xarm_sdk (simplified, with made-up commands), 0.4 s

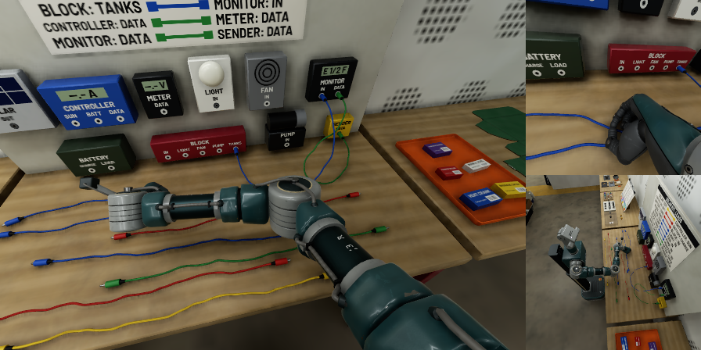R 589 228 -3, 23 44 -87, 87 -48 -1, 0, tips 18 38 107, 19 50 108, 6 44 73, -10 40 65, -21 39 58. Base. Head -12 45. Camera 133 -17 522, 69 -15 -71, -21 -98 0
arm.set_servo_cartesian([588.5, 228.2, -3.0, -179.5, -29.8, 60.7])
arm.set_gripper_position(0)
arm.move_thumb(18.0, 37.6, 106.9)
arm.move_index(19.4, 50.3, 108.2)
arm.move_middle(6.4, 43.5, 72.8)
arm.move_ring(-9.8, 40.3, 65.0)
arm.move_little(-21.1, 39.2, 58.5)
base.move(0.0, 0.0, 0.0)
head.move(-12.0, 44.9)

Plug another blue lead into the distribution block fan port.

arm.set_servo_cartesian([598.4, 231.3, 7.2, -179.3, -30.0, 62.1])
arm.move_thumb(20.4, 59.9, 91.0)
arm.move_index(23.9, 30.3, 91.0)
arm.move_middle(6.5, 43.6, 68.7)
arm.move_ring(-9.7, 40.2, 60.0)
arm.move_little(-20.4, 39.1, 54.5)
base.move(-0.1, 0.0, 0.0)
